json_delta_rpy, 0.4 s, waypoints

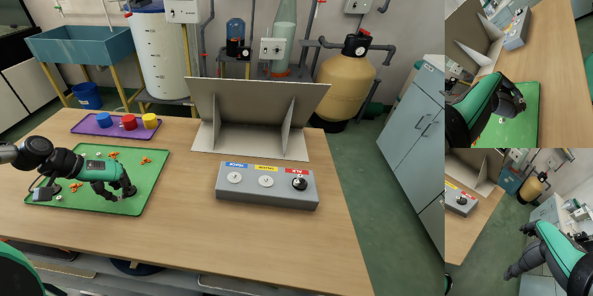R 381 -320 257, -1 0 -100, 100 0 -1, 96, tips 15 -12 123, 21 106 124, 4 106 125, -13 107 122, -28 104 102. L 355 406 44, 2 -1 -100, -67 75 -2, 3, tips 15 -32 125, 16 -56 126, 6 -44 71, -10 -40 63, -21 -39 57. Base. Head 17 39. Camera 103 26 531, 71 23 -67, 30 -96 -1

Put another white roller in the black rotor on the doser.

{"right": {"position": {"x": 0.0, "y": -0.4, "z": -0.2}, "thumb": {"thumb_x": -0.1, "thumb_y": 0.0, "thumb_z": 0.0}}, "left": {"position": {"x": 29.3, "y": -82.6, "z": 31.3}, "rotation": {"roll": 0.0, "pitch": 0.0, "yaw": 3.2}, "grip": 0.00, "thumb": {"thumb_x": 0.9, "thumb_y": -8.6, "thumb_z": -1.8}, "index": {"index_x": 1.1, "index_y": 7.7, "index_z": -2.0}, "middle": {"middle_x": 0.0, "middle_y": 0.0, "middle_z": -4.3}, "ring": {"ring_x": 0.0, "ring_y": -0.5, "ring_z": -3.3}, "little": {"little_x": -0.1, "little_y": -1.1, "little_z": -2.8}}, "base": {"forward": 0.1, "left": 0.0, "turn_left": 0.0}}
